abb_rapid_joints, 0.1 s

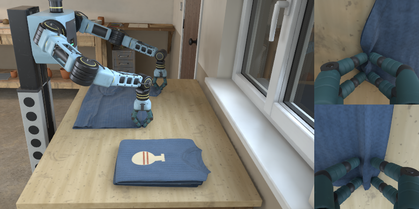R joints 62 47 -87 88 71 -73 44, 483 -241 794, 0 0 -100, 100 -1 0, 16, tips 19 -18 129, 19 14 128, -19 14 128, -19 -15 128. L joints 65 24 -78 43 73 -75 19, 595 253 794, 0 0 -100, -100 0 0, 0, tips 19 10 129, 19 -6 128, -19 -8 129, -19 9 129. Torso joints 721. Base. Camera 482 -1458 1450, 5 91 -41, 100 -4 3
T_ROB_R: MoveAbsJ [62.3,47.3,-86.6,88.3,71.5,-72.7,43.7], vmax, fine, tool0;
T_ROB_R: g_MoveTo 15.7;
T_ROB_R: Set_thumb [18.8,-18.3,128.7];
T_ROB_R: Set_index [18.6,13.6,127.9];
T_ROB_R: Set_middle [-18.6,14.4,127.8];
T_ROB_R: Set_ring [-18.6,-14.6,128.0];
T_ROB_L: MoveAbsJ [65.1,23.9,-77.9,43.0,73.0,-74.6,18.7], vmax, fine, tool0;
T_ROB_L: g_MoveTo 0.0;
T_ROB_L: Set_thumb [18.8,9.8,128.7];
T_ROB_L: Set_index [18.6,-5.7,127.9];
T_ROB_L: Set_middle [-18.6,-7.9,128.6];
T_ROB_L: Set_ring [-18.6,8.5,128.7];
Set_torso [720.5];
Set_base [0.0,0.0,0.0];

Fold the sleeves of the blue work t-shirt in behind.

T_ROB_R: MoveAbsJ [62.3,47.1,-86.7,87.9,71.5,-72.6,43.5], vmax, fine, tool0;
T_ROB_R: g_MoveTo 42.0;
T_ROB_R: Set_thumb [18.8,-30.9,131.8];
T_ROB_R: Set_index [18.6,28.4,131.1];
T_ROB_R: Set_middle [-18.6,29.9,131.7];
T_ROB_R: Set_ring [-18.6,-30.5,131.9];
T_ROB_L: MoveAbsJ [65.0,23.4,-77.9,42.0,73.0,-74.3,18.3], vmax, fine, tool0;
T_ROB_L: Set_thumb [18.8,-13.2,114.8];
T_ROB_L: Set_index [18.6,26.2,103.9];
T_ROB_L: Set_middle [-18.6,25.4,104.2];
T_ROB_L: Set_ring [-18.6,-24.5,104.7];
